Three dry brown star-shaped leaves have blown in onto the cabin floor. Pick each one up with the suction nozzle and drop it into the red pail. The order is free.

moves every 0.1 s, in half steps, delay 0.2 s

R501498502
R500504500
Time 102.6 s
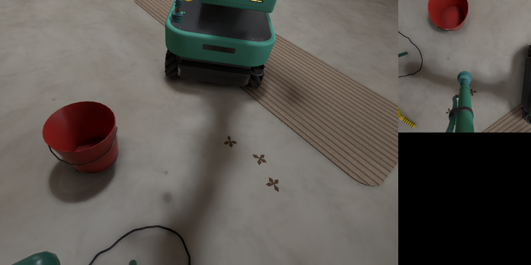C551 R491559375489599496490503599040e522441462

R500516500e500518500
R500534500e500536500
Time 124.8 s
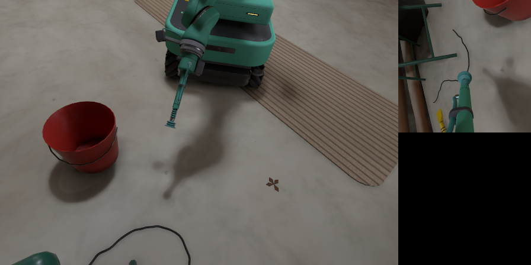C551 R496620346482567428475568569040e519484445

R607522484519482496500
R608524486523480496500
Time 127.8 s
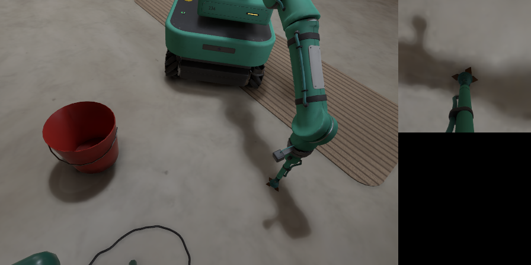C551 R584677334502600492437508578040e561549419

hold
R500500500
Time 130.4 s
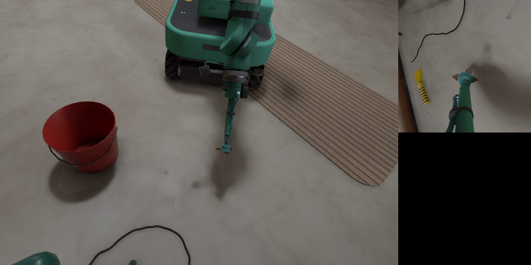C551 R523632341496575434464561571000e531491438

R398456511483518503500
R399458513488518503500
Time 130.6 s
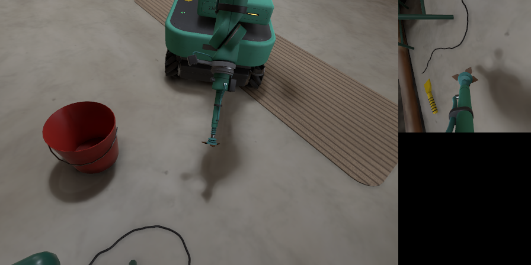C551 R515628342492570429467565568000e527489440

R399462513494518501500
R397466514498518501500
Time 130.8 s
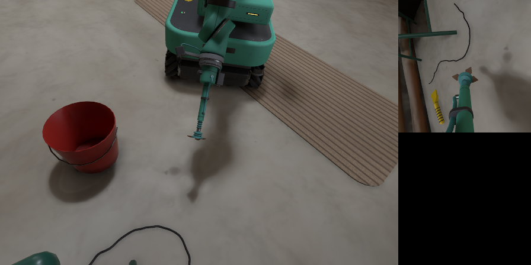C551 R501623344486566427472569567000e522487443

R394468513499518503500
R393470511499518503500
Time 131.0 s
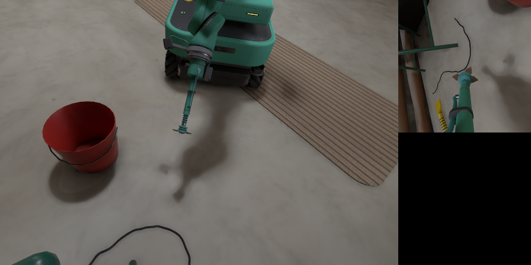C551 R490619345481566427477569569000e518485445

R393476511498520501500
R392480514498518501500
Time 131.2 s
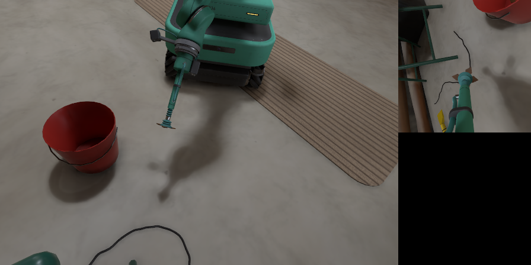C551 R478616346476566428481569570000e514484447

R392488517498518501500
R392494514498518501500
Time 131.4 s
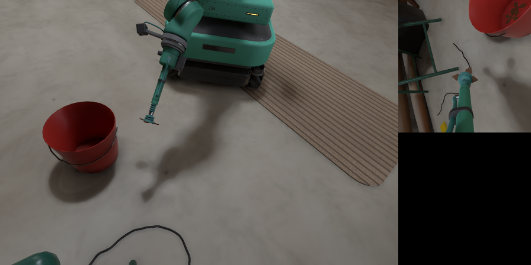C551 R466615348471565430486570570000e509483448

R391500512499518503500
R392512514499516503500
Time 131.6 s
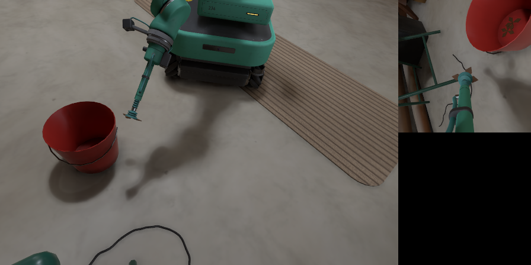C551 R457615349468565431489570571000e505485449

R394524513498516501500
R400538512497516502500
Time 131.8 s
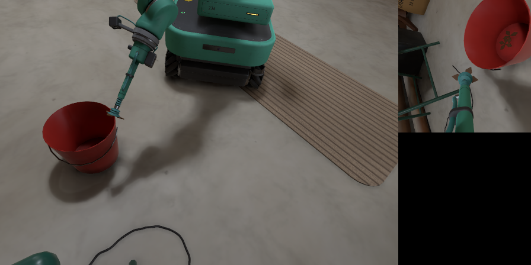C551 R442617350463565433494570571000e500487449

R410554513498514504500
R424566512499510503500
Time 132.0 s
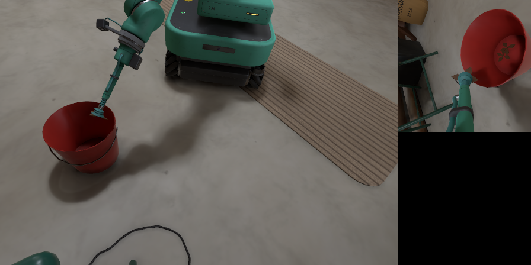C551 R434620351460564435497570571000e494492448

R442568508498508501500
R464560505497506502500
